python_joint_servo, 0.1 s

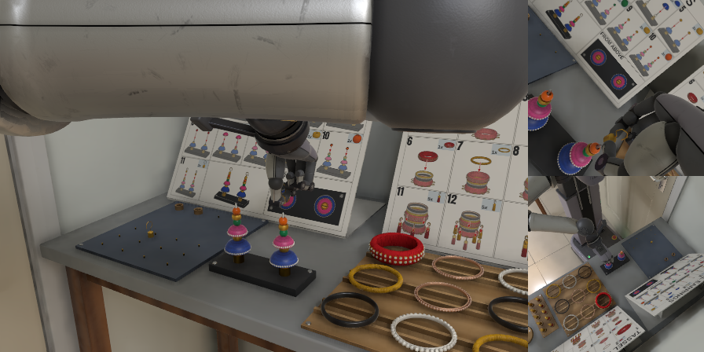R joints 91 84 78 130 54 56 -117, 443 -218 916, 0 10 -99, 100 -5 -1, 1, tips 15 28 91, 15 46 92, 6 36 57, -8 35 50. Torso joints 769. Base. Camera -114 -461 1143, 86 42 -29, 43 -90 -3
arm.servo_j([1.587, 1.461, 1.363, 2.275, 0.935, 0.981, -2.042])
arm.gripper.move(0.001)
arm.move_thumb(0.015, 0.028, 0.091)
arm.move_index(0.015, 0.046, 0.092)
arm.move_middle(0.006, 0.036, 0.057)
arm.move_ring(-0.008, 0.035, 0.050)
torso.move(0.769)
base.move(0.000, 0.000, 0.000)

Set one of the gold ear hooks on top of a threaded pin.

arm.servo_j([1.588, 1.461, 1.363, 2.275, 0.936, 0.982, -2.041])
arm.gripper.move(0.000)
arm.move_thumb(0.015, 0.030, 0.090)
arm.move_index(0.015, 0.043, 0.090)
arm.move_middle(0.006, 0.037, 0.057)
